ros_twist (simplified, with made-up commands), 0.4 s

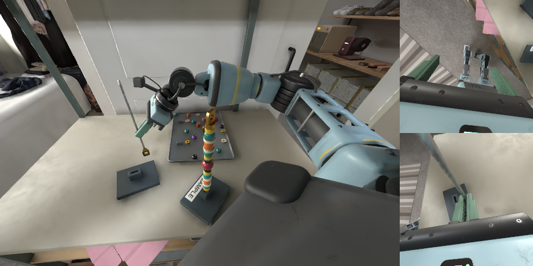R 568 -155 165, 33 63 -71, 88 -47 0, 4. L 318 181 287, 0 0 -100, 0 -100 0, 110. Base. Head -43 40. Camera 184 -58 459, 56 -52 -65, -68 -73 0

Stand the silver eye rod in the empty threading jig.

right_twist: {linear: {x: -0.049, y: 0.096, z: 0.001}, angular: {x: 0.00, y: 0.00, z: 0.00}}
right_gripper: {position: 0.000}
left_twist: {linear: {x: 0.000, y: 0.000, z: 0.000}, angular: {x: 0.00, y: 0.00, z: 0.00}}
left_gripper: {position: 0.110}
cmd_vel: {linear: {x: 0.000, y: 0.000}, angular: {z: 0.000}}
head: {pan: 0.00, tilt: 0.00}
